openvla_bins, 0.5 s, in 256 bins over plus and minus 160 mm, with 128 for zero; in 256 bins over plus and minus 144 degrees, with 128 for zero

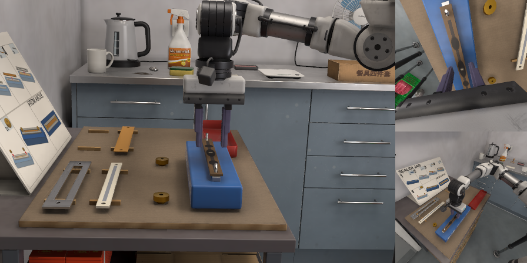R 26 16 1026, -3 97 23, -100 -2 -6, 36. Base. Camera 349, 4 -97 -23

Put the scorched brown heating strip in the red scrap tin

128 141 133 128 128 128 42 128 128 128
